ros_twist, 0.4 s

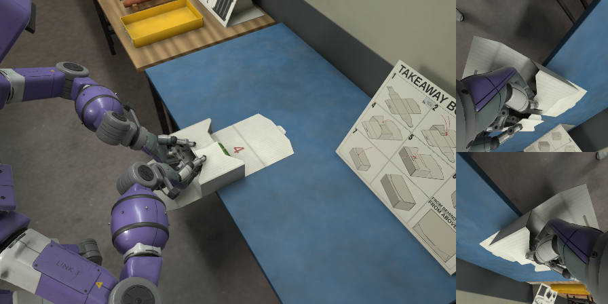R 532 -53 75, 93 38 -2, -8 15 -99, 0, tips 17 41 124, 17 52 125, 6 45 63, -10 43 56. L 530 23 60, 94 -33 -9, 9 -3 100, 0, tips 16 -40 124, 17 -51 125, 6 -45 62, -10 -44 56. Base. Camera 353 -712 867, 24 62 -75, 90 -44 -7

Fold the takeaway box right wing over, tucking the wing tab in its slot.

right_twist: {linear: {x: 0.000, y: 0.001, z: -0.005}, angular: {x: -0.07, y: 0.00, z: 0.07}}
right_gripper: {position: 0.000}
right_thumb: {thumb_x: -0.004, thumb_y: 0.000, thumb_z: -0.002}
right_index: {index_x: 0.000, index_y: 0.000, index_z: 0.000}
right_middle: {middle_x: 0.000, middle_y: 0.000, middle_z: 0.000}
right_ring: {ring_x: 0.000, ring_y: 0.000, ring_z: 0.000}
left_twist: {linear: {x: 0.000, y: 0.000, z: 0.000}, angular: {x: 0.00, y: 0.00, z: 0.00}}
left_gripper: {position: 0.000}
left_thumb: {thumb_x: 0.000, thumb_y: 0.000, thumb_z: 0.000}
left_index: {index_x: 0.000, index_y: 0.000, index_z: 0.000}
left_middle: {middle_x: 0.000, middle_y: 0.000, middle_z: 0.003}
left_ring: {ring_x: 0.000, ring_y: 0.003, ring_z: 0.002}
cmd_vel: {linear: {x: 0.000, y: 0.000}, angular: {z: 0.000}}
